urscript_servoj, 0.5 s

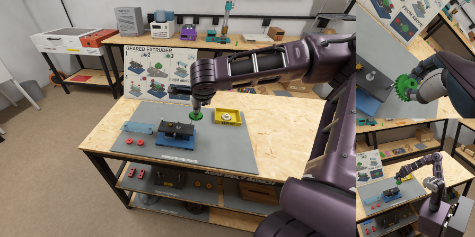R joints 141 55 -136 125 74 -78 99, 461 -254 175, 0 0 -100, 83 -56 0, 15, tips 13 24 104, 20 52 106, 5 51 105, -8 36 47, -18 35 43. Torso joints 604. Base. Head -24 42. Camera 127 -36 493, 68 -30 -67, -40 -92 0
servoj([2.4601, 0.9523, -2.3757, 2.1805, 1.2907, -1.3565, 1.7290])
rq_move(208)
set_thumb([0.013, 0.024, 0.104])
set_index([0.020, 0.052, 0.106])
set_middle([0.005, 0.051, 0.105])
set_ring([-0.008, 0.036, 0.047])
set_little([-0.018, 0.035, 0.043])
set_torso([0.604])
set_base([0.000, 0.000, 0.0000])
set_head([-0.4133, 0.7285])

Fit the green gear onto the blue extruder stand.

servoj([2.2815, 0.7448, -2.3071, 2.0609, 1.2718, -1.2972, 1.8605])
rq_move(253)
set_thumb([0.014, 0.039, 0.100])
set_index([0.019, 0.043, 0.103])
set_middle([0.005, 0.044, 0.102])
set_ring([-0.008, 0.035, 0.048])
set_little([-0.018, 0.034, 0.043])
set_base([0.000, 0.000, 0.0006])
set_head([-0.4105, 0.7298])
